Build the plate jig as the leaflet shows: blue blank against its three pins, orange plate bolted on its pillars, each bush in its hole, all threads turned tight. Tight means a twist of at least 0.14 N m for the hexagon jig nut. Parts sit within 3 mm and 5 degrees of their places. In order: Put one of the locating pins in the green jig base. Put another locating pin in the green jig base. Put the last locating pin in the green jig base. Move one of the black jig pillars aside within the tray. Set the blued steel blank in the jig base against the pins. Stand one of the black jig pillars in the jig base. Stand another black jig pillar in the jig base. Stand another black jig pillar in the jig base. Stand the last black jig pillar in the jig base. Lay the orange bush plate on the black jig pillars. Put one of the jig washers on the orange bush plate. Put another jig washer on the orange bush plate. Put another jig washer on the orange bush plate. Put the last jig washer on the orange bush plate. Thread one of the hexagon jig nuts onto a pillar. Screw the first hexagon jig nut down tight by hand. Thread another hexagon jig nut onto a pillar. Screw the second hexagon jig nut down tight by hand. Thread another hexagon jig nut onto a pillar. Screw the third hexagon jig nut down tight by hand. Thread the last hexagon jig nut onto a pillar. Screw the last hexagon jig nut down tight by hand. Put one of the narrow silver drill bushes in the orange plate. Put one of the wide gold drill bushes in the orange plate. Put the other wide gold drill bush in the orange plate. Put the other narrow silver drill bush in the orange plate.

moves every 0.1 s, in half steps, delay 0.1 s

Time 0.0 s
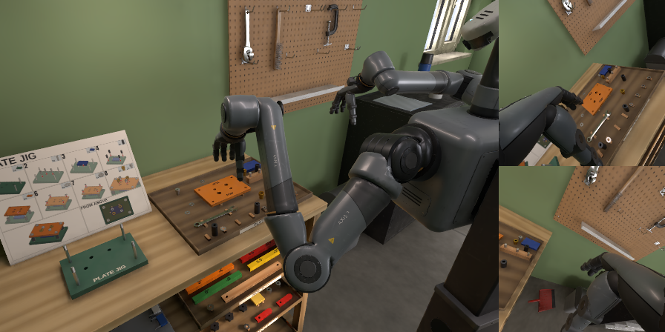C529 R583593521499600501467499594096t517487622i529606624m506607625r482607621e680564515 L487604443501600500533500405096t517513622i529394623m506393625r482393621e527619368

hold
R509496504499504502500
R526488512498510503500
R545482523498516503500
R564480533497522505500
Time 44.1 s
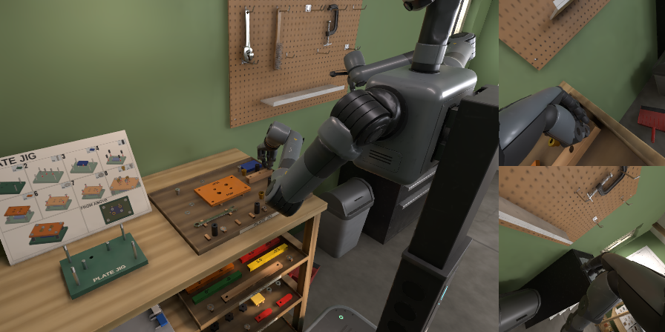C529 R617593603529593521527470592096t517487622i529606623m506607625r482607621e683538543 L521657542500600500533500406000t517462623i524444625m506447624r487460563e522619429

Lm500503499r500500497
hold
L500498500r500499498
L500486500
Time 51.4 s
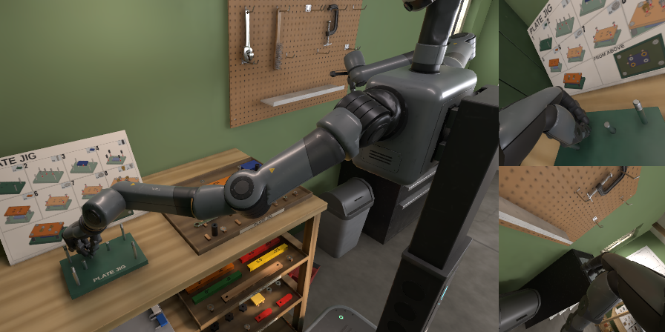C529 R617593603529593521527470592096t517487622i529606623m506607625r482607621e683538543 L386659417495600502594505468000t517462623i524445625m506448624r486457556e498595395

hold
hold
Lt501496499i500504499m500501500
Lt500501500i500501500m500501500
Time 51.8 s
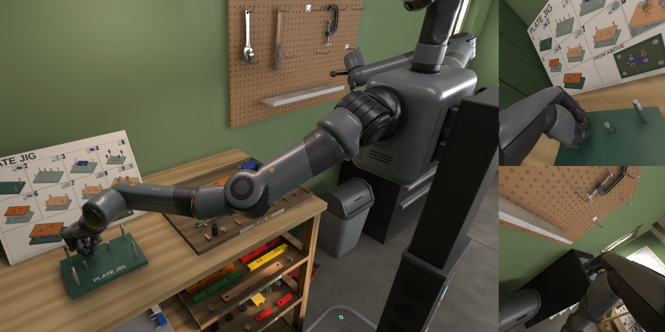C529 R617593603529593521527470592096t517487622i529606623m506607625r482607621e683538543 L386659417495600502594505468000t517462623i524445625m506448624r486457556e498595395

Li500499500m500499500
Lt500501500i500498500m500498500
Lt500502500i500498500m500497500
Lt500503500i500498500m500497500
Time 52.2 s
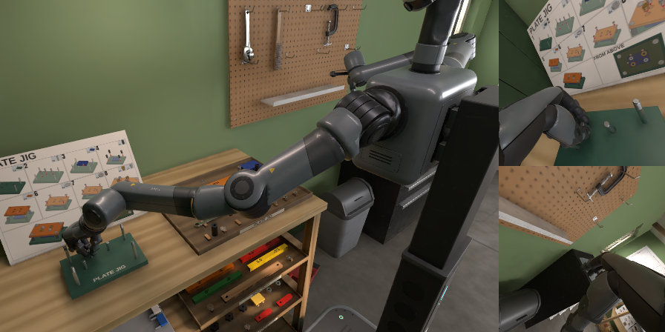C529 R617593603529593521527470592096t517487622i529606623m506607625r482607621e683538543 L386659416495600502594505468004t517464623i524442625m506446624r486457556e498595395

Lt500509500i501489500m500488500r500501504
Lt500507500i501488499r500501505
Li501494499r500501505
Li500500499r500501505
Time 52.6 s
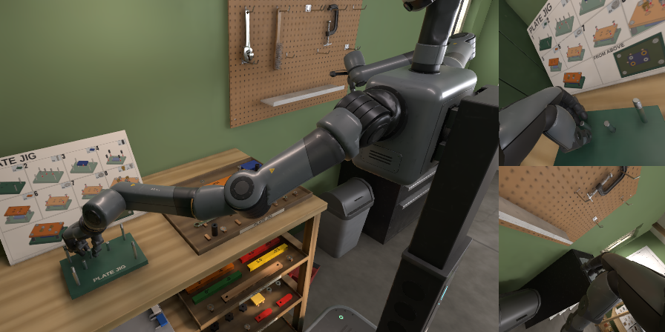C529 R617593603529593521527470592096t517487622i529606623m506607625r482607621e683538543 L386659416495600502594505468022t517472623i525432625m506435624r487458561e498595395

Li500502500r500501505
Lr500501504
Li500501500
hold
hold
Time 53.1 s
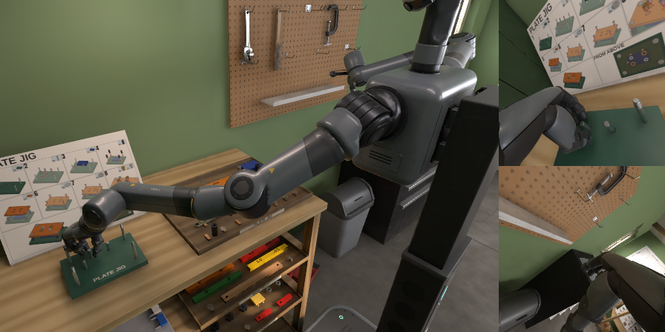C529 R617593603529593521527470592096t517487622i529606623m506607625r482607621e683538543 L386659416495600502594505468022t517472623i525434624m506434624r487460566e498595395

L500482500t500505500i500495500m500495500
L502460501
L506438506
L516430513
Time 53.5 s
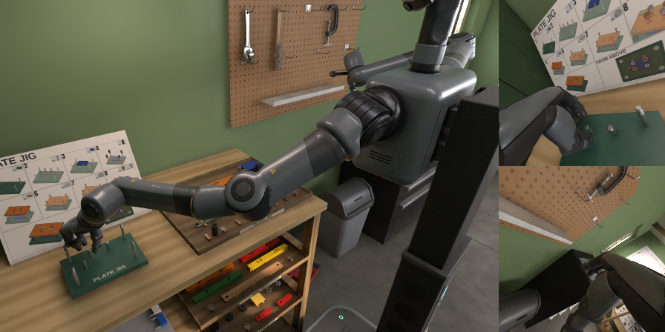C529 R617593603529593521527470592096t517487622i529606623m506607625r482607621e683538543 L386653417495600502595505468031t517477623i526429624m506430624r487460567e498594393

L534436535500498500500
L555454558500494500500
L567476573500492500500e532522471
L572494579499492497500
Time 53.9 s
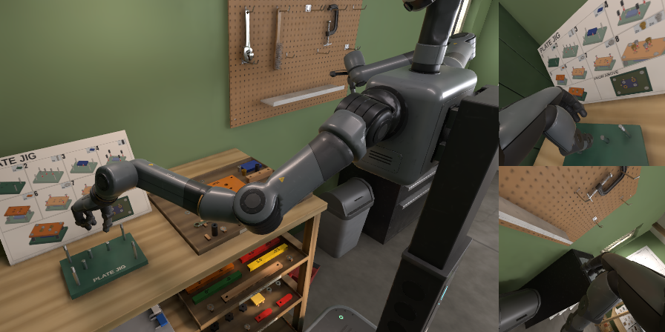C529 R617592603529593521527470592096t517487622i529606623m506607625r482607621e683538543 L395641426494600502595506471032t517477623i526429624m506429624r487460567e503596384

L574504580499492497500
L573508578501492498500
L575508579501492498500
L575508579499492497500
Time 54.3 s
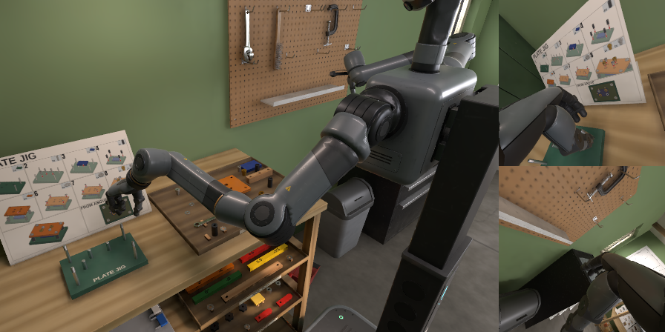C529 R617593603529593521527470592096t517487622i529606623m506607625r482607621e683538543 L411642442495600502597505476032t517477623i526429624m506429624r487460567e509602382

L572506579499492497500
L570506578499494497500
L572506579499494497500
L574508580498492499500
